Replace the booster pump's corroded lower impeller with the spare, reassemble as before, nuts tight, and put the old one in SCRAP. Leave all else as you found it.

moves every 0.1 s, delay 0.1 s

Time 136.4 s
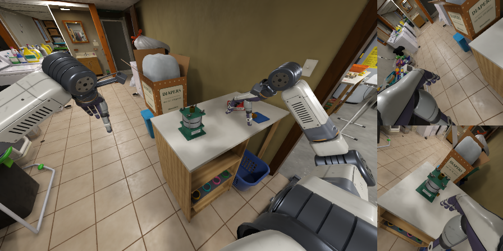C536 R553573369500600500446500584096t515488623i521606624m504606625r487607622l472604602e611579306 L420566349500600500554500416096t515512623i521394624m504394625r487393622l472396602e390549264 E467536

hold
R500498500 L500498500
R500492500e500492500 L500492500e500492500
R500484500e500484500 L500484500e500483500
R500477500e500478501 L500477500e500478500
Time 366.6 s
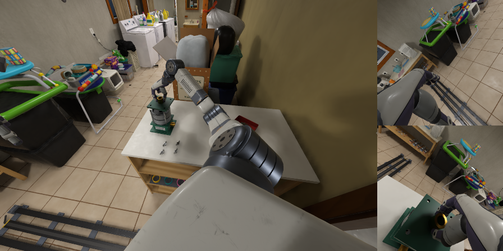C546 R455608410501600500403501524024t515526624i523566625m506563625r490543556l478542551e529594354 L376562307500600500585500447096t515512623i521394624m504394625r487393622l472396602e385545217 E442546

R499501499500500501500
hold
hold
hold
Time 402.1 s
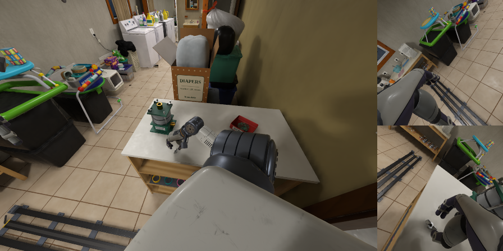C546 R478652355500600500404500528031t515523624i524569626m506569625r490541566l479539559e563624301 L376562307500600500585500447096t515512623i521394624m504394625r487393622l472396602e385545217 E442546

R500518501t500503500m500498500e497504493
R500514501t500503499i500498499m500498499r500500499e497504494
R500511500t500501500i500500499m500499500r500499500e498502495
R500506500t500504499i500498499m500498499r500500499
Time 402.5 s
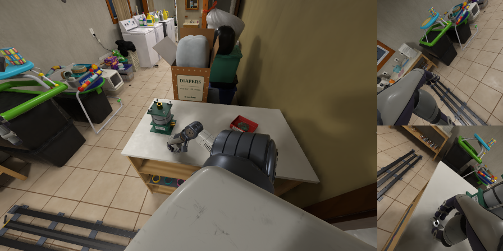C546 R478659355500600500404500528023t515527624i523565625m506566625r490540566l479539559e562625298 L376562307500600500585500447096t515512623i521394624m504394625r487393622l472396602e385545217 E442546

Rt501509498i499495499m500495499r500500497l500500497
Rt501515497i499493499m500493498
Rt501511497r500500497
Rt499492503i501505502m500505502r500500502l500500502
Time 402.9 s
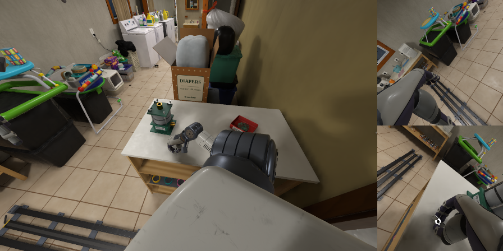C546 R478660355500600500404500528010t515536622i523562624m506560623r490540563l479539557e562625297 L376562307500600500585500447096t515512623i521394624m504394625r487393622l472396602e385545217 E442546

Rt500489503i501506501m500507502r500500502l500500502
Rt500488503i501506501r500500502
Rt500504500i500497500m500496500r500500502l500500501
R500502500499500500500m500495500
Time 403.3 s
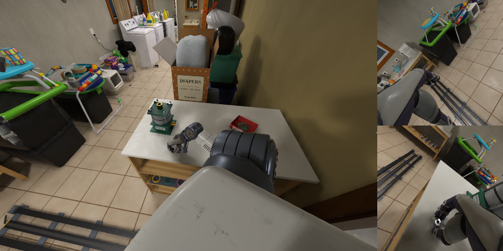C546 R478660355500600500404500528025t515527625i524567626m506567625r490540565l478539559e562625298 L376562307500600500585500447096t515512623i521394624m504394625r487393622l472396602e385545218 E442546

Rt500508500i500494500m500495500r500500501
Rt500507500i500495500m500495500
Rt500507499i500494500m500495500
Rt500508499i500494500m500495500
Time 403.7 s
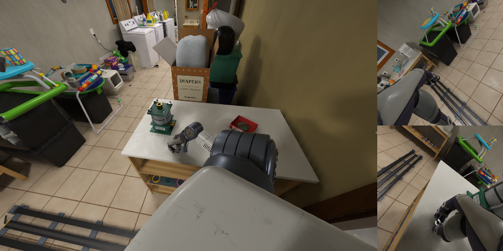C546 R478660355500600500404501528012t515532625i524560626m506559625r490540566l478539559e561625298 L376562307500600500585500447096t515512623i521394624m504394625r487393622l472396602e384545218 E442546

Rt501507498i500498499m500499499
Rt501514496i499496498m500497498r500500498l501500499
Rt502520493i498493497m499494497r500500497l501500497
Rt502520493i498491497m499492497r500500497
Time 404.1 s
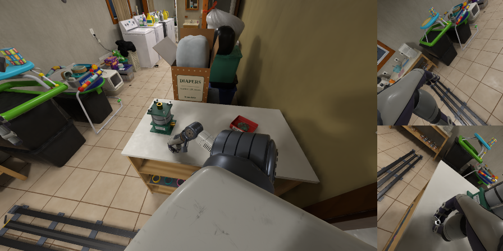C546 R478660355500600499404501528009t515535625i524558626m507558625r490540565l479539559e561625298 L376562307500600500585500447096t515512623i521394624m504394625r487393622l472396602e384545218 E442546

Ri498490496m499491496r500500497l501500497
Rr500500497
Rr500500497l500500498
Rr500500497l500500498
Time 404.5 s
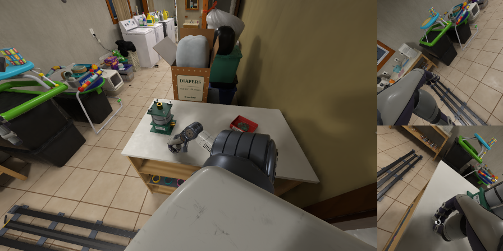C546 R478660355500600500404500528007t515535625i524558625m506557625r490540561l479539555e561625298 L376562307500600500585500447096t515512623i521394624m504394625r487393622l472396602e384545218 E442546

hold
Rr500501497l500501498
hold
hold
R499491500r500501499l500501499
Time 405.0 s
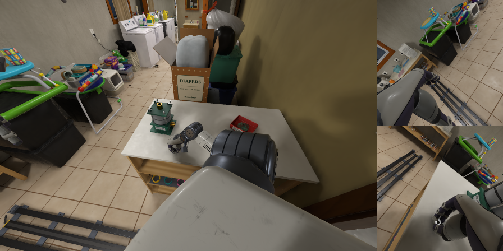C546 R478660355500600500404500528007t515535625i524558625m506557625r490541557l479540552e561625298 L376562307500600500585500447096t515512623i521394624m504394625r487393622l472396602e384545218 E442546

R499478502
R496465509t502516494i498492497m500494497r499501499l500501499
R493459516500499500500t501514496i498493498m500495498r499501499
R491455522r500502499
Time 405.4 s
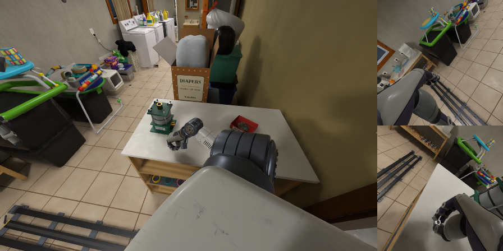C546 R477652356500600500404500528007t515535625i524558625m506558625r490541557l478542551e561624302 L376562307500600500585500447096t515512623i521394624m504394625r487393622l472396602e385545217 E442546

R489453525500499500500t501513496e483490542
R489452527m500494497e481488543
R489453527500499500500e481484543
R490458526
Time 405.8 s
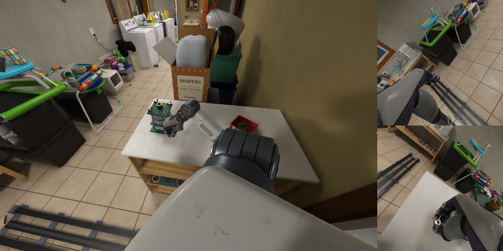C546 R473632367500600500404500527008t515535625i524559626m506558625r490543556l478542551e555620319 L376562307500600500585500447096t515512623i521394624m504394625r487393622l472396602e385545217 E442546

R490465524500499500500
R488471528
R486474532500499500500
R487479531
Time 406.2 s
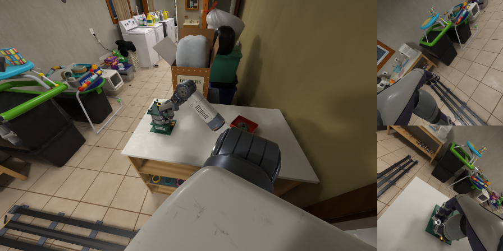C546 R468616378500600500403500525008t515535625i524558626m506558625r490543556l478542551e548612335 L376562307500600500585500447096t515512623i521394624m504394625r487393622l472396602e384545218 E442546

R488484528t501515495i498491497
R489491526501499501500t502517494m500493497
R490498524t502519493i498490496m500492496
R493508518
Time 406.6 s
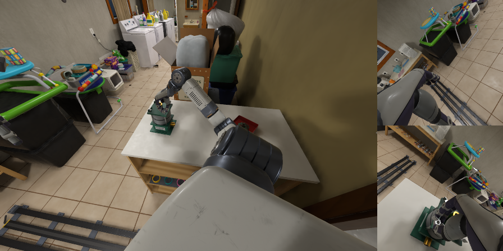C546 R463609391500600500403500524008t515535625i523558626m506558625r490543556l478542551e541604345 L376562307500600500585500447096t515512623i521394624m504394625r487393622l472396602e385545217 E442546

R495515511500499500500
R498512505
R499504502
hold
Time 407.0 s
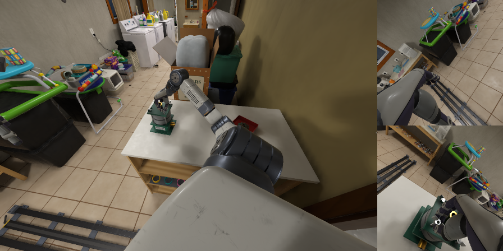C546 R461613396500600499403500523008t515536625i523558626m507558625r490543556l478542551e538603346 L376562307500600500585500447096t515512623i521394624m504394625r487393622l472396602e385545217 E442546

hold
R500500499
hold
R500501500
R501503500
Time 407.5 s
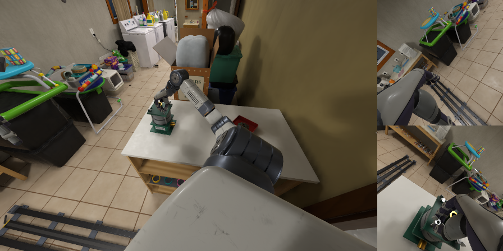C546 R461613396500600500403500523008t515536625i523558626m507558625r490543556l478542551e538603346 L376562307500600500585500447096t515512623i521394624m504394625r487393622l472396602e385545217 E442546

R501505500
R501506500
R500506500500501500500
R500506500
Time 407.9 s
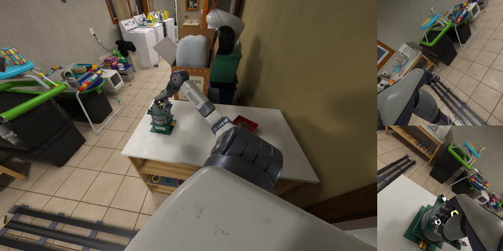C546 R461615396500600500403500523008t515536625i523558626m507558625r490543556l478542551e539604346 L376562307500600500585500447096t515512623i521394624m504394625r487393622l472396602e385545217 E442546

R500506500
R500504500
hold
hold
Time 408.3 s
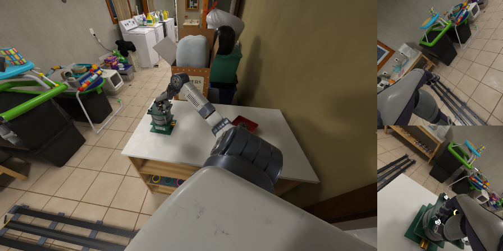C546 R461618396500600500403500524008t515535625i523558625m507558625r490543556l478542551e539605345 L376562307500600500585500447096t515512623i521394624m504394625r487393622l472396602e385545217 E442546

R500500500t501513496i499493498m499494498
R500501500t500504499i500498499m500498499
Rt500499500i500501500m500501500
Rt500497500i500503500m500504500
Rt500494500i500505500m500506500
R500499500t500486499i500515500m500515500r500499502l500499501
R500489500t500489499i500511500m500511500r500498506l501498505
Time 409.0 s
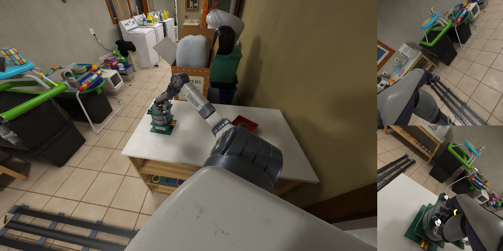C546 R461618396500600500403500524015t515531625i524562626m506562625r490543556l478542551e539605345 L376562307500600500585500447096t515512623i521394624m504394625r487393622l472396602e385545217 E442546

R500479501t500494499m500506500r500498504l500499504
R501474503500500501500r500499506l501498504
R502477507500500503500r500499505l500499504
R503483515500500507500i500499500l501499504
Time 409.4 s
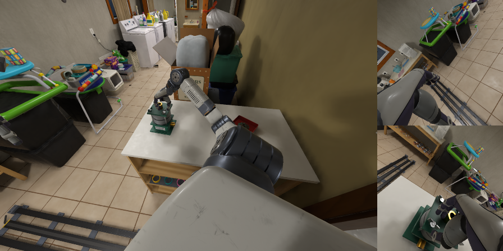C546 R461611397500600500403500524036t515521624i524572626m506572625r490541561l478540556e539602347 L376562307500600500585500447096t515512623i521394624m504394625r487393622l472396602e385545217 E442546

R505489523499500511500l500500502e495502500
R507492531499500515500r500500501
R509493536500500517500
R508493534500500516500
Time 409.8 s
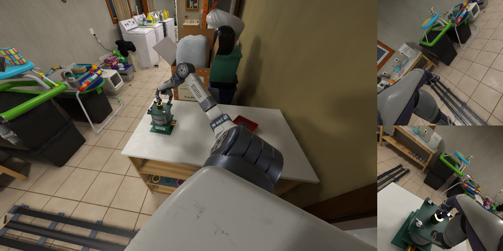C546 R463604406484599499404485524036t515521624i524572626m506572625r490540565l478539559e537601348 L376562307500600500585500447096t515512623i521394624m504394625r487393622l472396602e385545217 E442546

R506494528500500514500
R503497516500500508500
R501499505
hold
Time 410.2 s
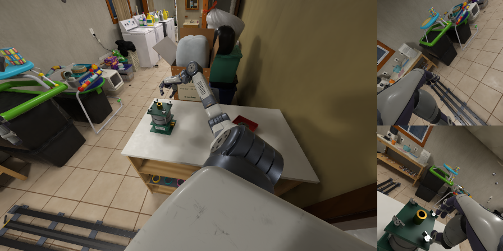C546 R465602417466594499409467524036t515521624i524571626m506572625r490540566l478539559e534601349 L376562307500600500585500447096t515512623i521394624m504394625r487393622l472396602e384545217 E442546

hold
Rt501501501i500501500
Rt515508501i501510501m500504502r500500502
Rt539525493i502535496m500521504r499500517l501498505
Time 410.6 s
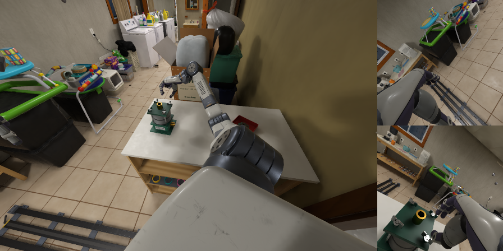C546 R465602417466594499409467524036t515521624i524572626m506572625r490540566l478539559e534601349 L376562307500600500585500447096t515512623i521394624m504394625r487393622l472396602e385545217 E442546

Rt550544478i503558482m499556495r496527548l497507529
Rt535558462i502554474m498569479r493578545l487543544
Rt501559456m498552474r494597513l476575523
Rt491537470i500514487r496573482l485570497
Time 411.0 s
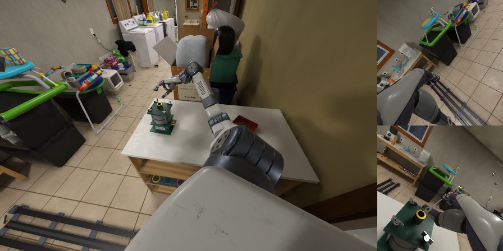C546 R465602417466594499409467524049t570565604i527629611m506628622r486571617l474548593e534601349 L376562307500600500585500447096t515512623i521394624m504394625r487393622l472396602e385545217 E442546

Rt489516488i499504496m500504496r500521489l494533489
Rt494502500i496490509m500491508r500502498l499510492
Rt495487509i490461526m499452522r501475514l500496503
Rt489472513i491429527m500410503r503433510l508462512
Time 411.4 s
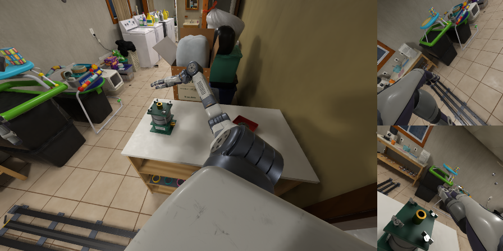C546 R465602417466594499409467524027t559601576i525639602m505648608r483636606l458615593e534601349 L376562307500600500585500447096t515512623i521394624m504394625r487393622l472396602e385545217 E442546

Rt479460508i495427514m502411463r506411475l517429493
Rt469459497i500447500m502448453r506435451l517436466
Rt477471493i501476496r503475455l504465460
Rt488485494l505493475
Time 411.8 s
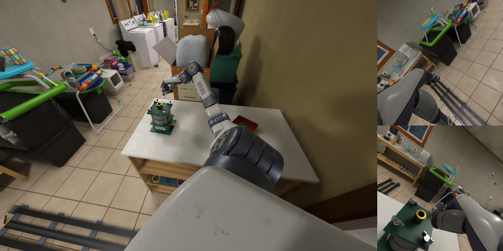C546 R465602417466594499409467524000t535561587i516558627m506545587r489544588l472545586e534601349 L376562307500600500585500447096t515512623i521394624m504394625r487393622l472396602e385545217 E442546

Ri501496499m500500494r500500493l503500491
R499501498t499499498l501501496
R496506489t499499498
R493511478
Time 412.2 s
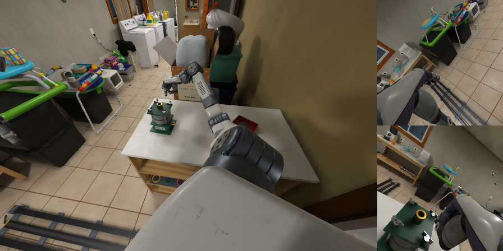C546 R465602417466594499409467524000t524545582i517549625m506544575r490540567l477539560e534601349 L376562307500600500585500447096t515512623i521394624m504394625r487393622l472396602e385545217 E442546

R491515470t499499499
R490516468t498500500
R492518474
R495518483t499500500
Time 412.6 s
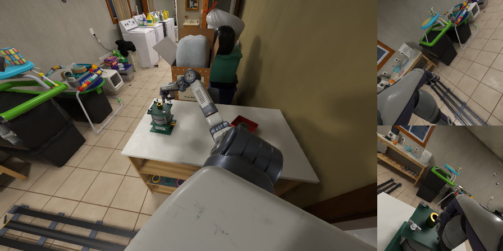C546 R461608406466594499409467524000t522544581i517548625m506544574r490540566l477539559e536609342 L376562307500600500585500447096t515512623i521394624m504394625r487393622l472396602e385545217 E442546

R497519492
R500518497
R509512500
R517504500
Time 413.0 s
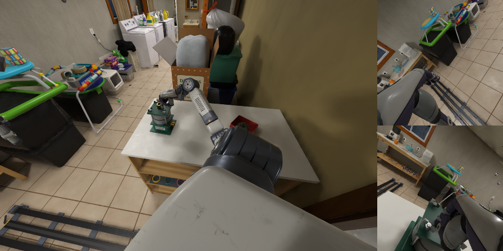C546 R460616401466594499409467524000t521544581i517548625m506544574r490540566l477539559e537614337 L376562307500600500585500447096t515512623i521394624m504394625r487393622l472396602e385545217 E442546

R518500491
R513500483
R503500478i500496499
R492500477i500495498
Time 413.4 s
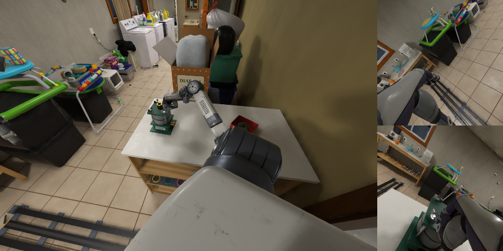C546 R466617398466594499409467524000t521544581i517551626m506544574r490540566l477539559e542616333 L376562307500600500585500447096t515512623i521394624m504394625r487393622l472396602e385545217 E442546

R483500484
R477500494i500498499
R479500508
R485500518e484494512
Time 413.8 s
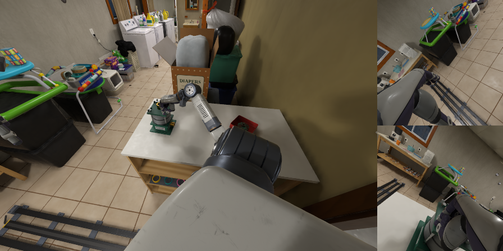C546 R461617392466594499409467524000t521544581i518543623m506544574r490540566l477539559e541618331 L376562307500600500585500447096t515512623i521394624m504394625r487393622l472396602e384545218 E442546

R497500523
R508500523i499504502
R517500516
R522501507i500502501
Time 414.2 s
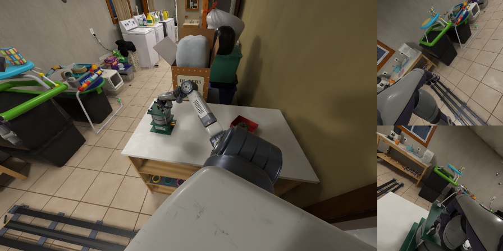C546 R459617400466594499408467523000t521544581i518545623m506544574r490540566l477539559e537615336 L376562307500600500585500447096t515512623i521394624m504394625r487393622l472396602e385545218 E442546

R522501494i500502500
R516500484
R505500477i500499500
R494500477i499500500
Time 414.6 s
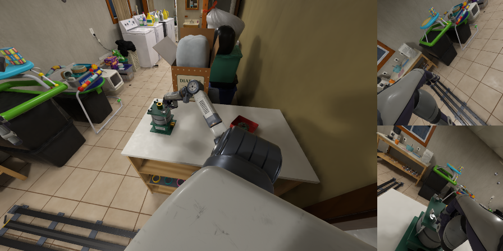C546 R466617398466594499409467524000t521544581i517550625m506544574r490540566l477539559e542616333 L376562307500600500585500447096t515512623i521394624m504394625r487393622l472396602e385545217 E442546

R484500483i499500500
R478500493
R478500506i500501500
R484501516
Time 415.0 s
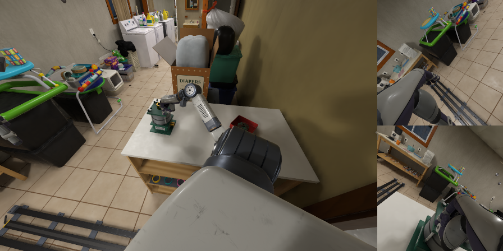C546 R461617392466594499409467524000t521544581i518546624m506544574r490540566l477539559e540618331 L376562307500600500585500447096t515512623i521394624m504394625r487393622l472396602e384545218 E442546

R495501522i499503501
R506500523
R515500517
R521500509
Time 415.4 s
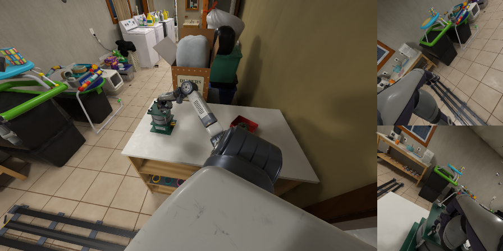C546 R458617399466594499408467523000t521544581i517547624m506544574r490540566l477539559e537615336 L376562307500600500585500447096t515512623i521394624m504394625r487393622l472396602e385545218 E442546

R522500496i500501500
R518500485
R507501478i500498499e506510485
R496500477
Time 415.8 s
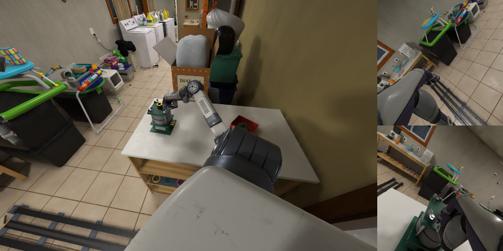C546 R466617399466594499409467524000t521544581i516553626m506544574r490540566l477539559e542615333 L376562307500600500585500447096t515512623i521394624m504394625r487393622l472396602e385545217 E442546

R485500482i500496499
R478500489i500498499
R477500502i499502500
R482501514i500502500
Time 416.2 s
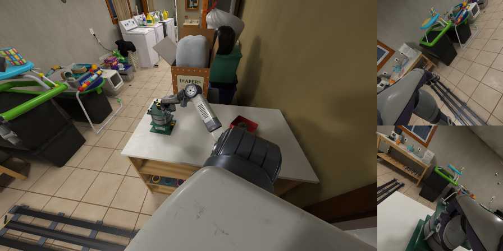C546 R462617392466594499409467524000t521544581i518546623m506544574r490540566l477539559e540618330 L376562307500600500585500447096t515512623i521394624m504394625r487393622l472396602e384545218 E442546

R492501522i499504502
R503500524i500501501
R513500519i499502501
R520500511i500499499
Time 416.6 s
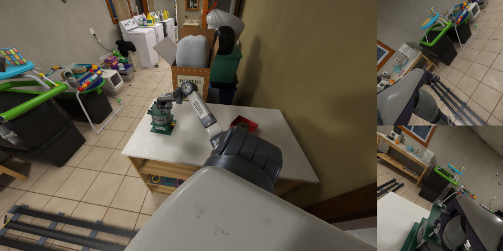C546 R458618399466594499408467523000t521544581i518546624m506544574r490540566l477539559e537615336 L376562307500600500585500447096t515512623i521394624m504394625r487393622l472396602e385545218 E442546

R521500500i500498499
R517500492i501492497
R510500487i502491497
R505500487i502489496
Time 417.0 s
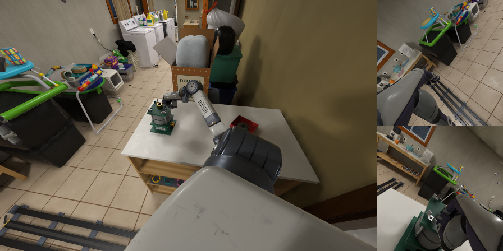C546 R465618400466594499409467524000t521544581i517549624m506544574r490540566l477539559e541615334 L376562307500600500585500447096t515512623i521394624m504394625r487393622l472396602e385545217 E442546

R501501489i501492497
R499501491i501492496
R498500494
R498500496i501497498
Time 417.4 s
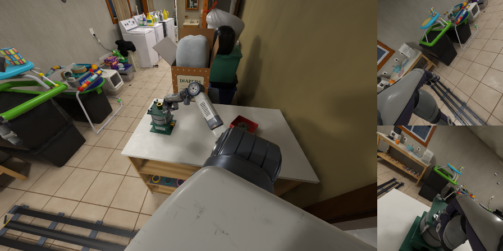C546 R466618396466594499409467524000t521544581i518541622m506544574r490540566l477539559e543617331 L376562307500600500585500447096t515512623i521394624m504394625r487393622l472396602e384545217 E442546

hold
Ri499506503
R500500500i498509504
R499500498i499506503
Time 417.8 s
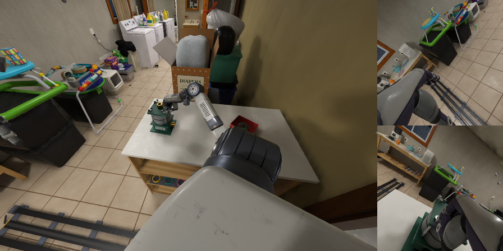C546 R466618395466594499409467524000t521544581i519539620m506544574r490540566l477539559e543617331 L376562307500600500585500447096t515512623i521394624m504394625r487393622l472396602e385545218 E442546

R498500497i499506503
R496500496i498506503
R495501495i498507503
R494500495i498508503
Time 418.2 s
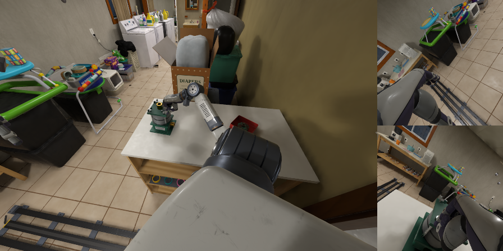C546 R466618394466594499409467524000t521544580i518541622m506544574r490540566l477539559e542617330 L376562307500600500585500447096t515512623i521394624m504394625r487393622l472396602e384545217 E442546

R493500496i498509503
R493500498i498509503
R494501498i500502501
R495500499i500499500
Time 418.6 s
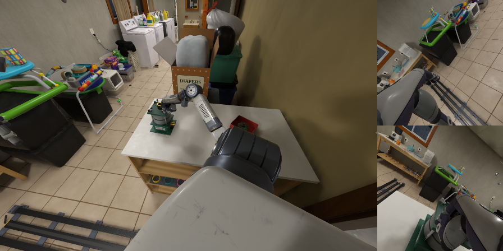C546 R464618392466594499409467524000t521544580i517549625m506544574r490540566l477539559e542618330 L376562307500600500585500447096t515512623i521394624m504394625r487393622l472396602e385545217 E442546

R495500499
R494499500
R494500501
R495500502
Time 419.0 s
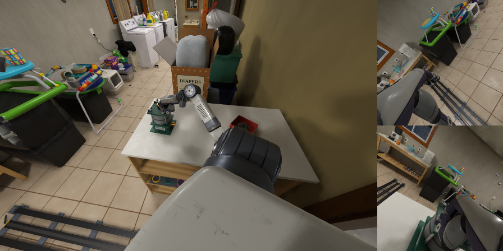C546 R461618392466594499409467524000t521544580i517547624m506544574r490540566l477539559e541618331 L376562307500600500585500447096t515512623i521394624m504394625r487393622l472396602e384545217 E442546

R495500502
R496500503
R496500504
R496500504
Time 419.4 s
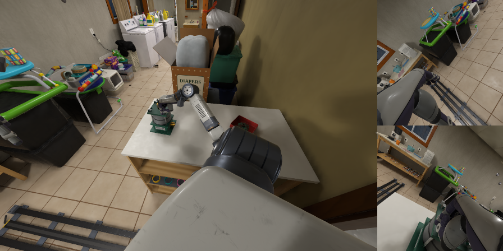C546 R459618393466594499409467524000t521544580i517547624m506544574r490540566l477539559e539617332 L376562307500600500585500447096t515512623i521394624m504394625r487393622l472396602e385545217 E442546

R497500504
R498500505
R498500505
R499500506
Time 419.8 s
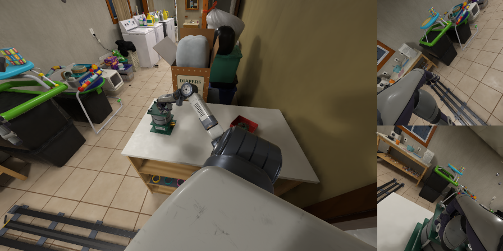C546 R458618395466594499409467524000t521544580i517547624m506544574r490540566l477539559e538617333 L376562307500600500585500447096t515512623i521394624m504394625r487393622l472396602e385545217 E442546

R500500506
R501500506
R501500506
R502499507i500502501
